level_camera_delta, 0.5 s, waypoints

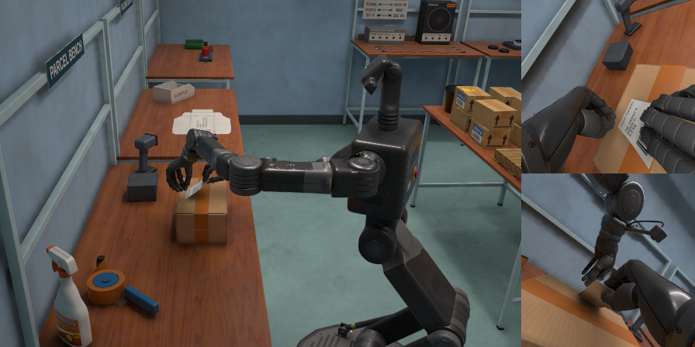R -169 824 1694, -78 62 -4, -62 -79 -4, 0, tips 15 41 124, 21 52 125, 3 52 125, -12 51 121, -28 49 109. L -249 843 1668, 8 100 -5, 85 -9 -52, 0, tips 15 -42 123, 21 -51 126, 4 -50 125, -12 -51 122, -28 -53 109. Base. Camera 1012, 1 42 91, 100 -3 0

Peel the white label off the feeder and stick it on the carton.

R519534502500500500500t501508497i499491497m501495497r499501500l500501500 L530526535500500500500t500498499i500502499m500500500r500500500l500500500 B500500500
